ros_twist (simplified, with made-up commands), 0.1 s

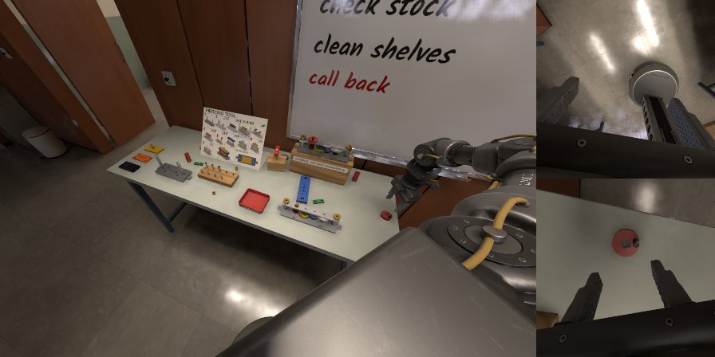R 278 -748 105, 0 0 -100, -90 43 0, 61. L 466 429 474, 0 0 -100, 0 -100 0, 110. Base. Head -28 46. Camera 121 -38 746, 61 -33 -72, -47 -88 0

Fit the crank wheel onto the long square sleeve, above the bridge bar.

right_twist: {linear: {x: -0.008, y: -0.015, z: -0.062}, angular: {x: 0.03, y: 0.01, z: 0.05}}
right_gripper: {position: 0.061}
left_twist: {linear: {x: 0.000, y: 0.000, z: 0.000}, angular: {x: 0.00, y: 0.00, z: 0.00}}
left_gripper: {position: 0.110}
cmd_vel: {linear: {x: 0.000, y: 0.000}, angular: {z: 0.00}}
head: {pan: 0.00, tilt: 0.00}
